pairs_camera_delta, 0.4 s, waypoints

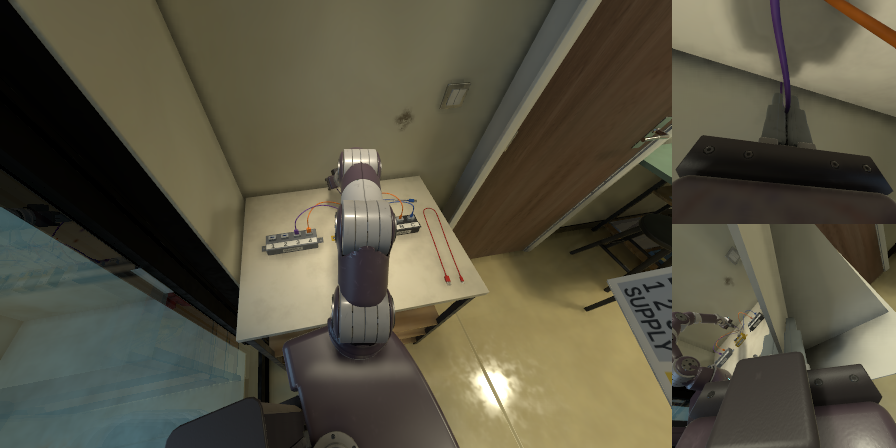R 586 364 232, 10 -63 77, 85 46 26, 7. L -16 -168 997, -30 -1 95, -90 34 -28, 6. Base. Head 70 52. Camera 741, 0 -61 -79

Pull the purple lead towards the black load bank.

R: position x=+0 y=+0 z=+0 rotation rx=+0.7 ry=+0.1 rz=-0.1 grip=-7 | L: position x=+0 y=-31 z=-39 rotation rx=+0.0 ry=+0.1 rz=-0.2 grip=-6 | base forward=+0 left=+0 turn_left=+0.0 | head pan=-0.1 tilt=+0.0
